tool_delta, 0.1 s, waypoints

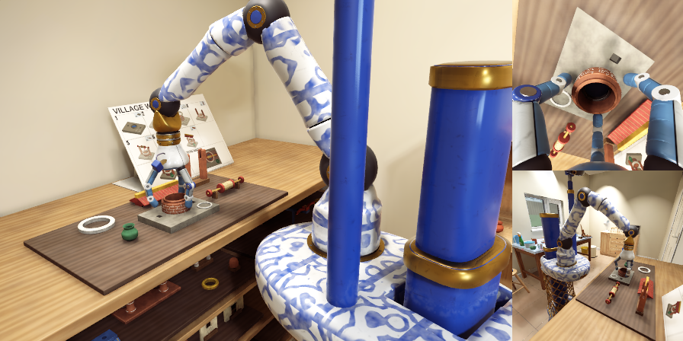R -224 368 946, 1 100 -2, -79 2 61, 86, tips 0 -51 147, 44 25 146, -45 26 146. Base. Camera 1287, -1 30 95, 100 3 0

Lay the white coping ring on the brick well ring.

R507504481499499499509t500494500i506503500m495502500 B500500500
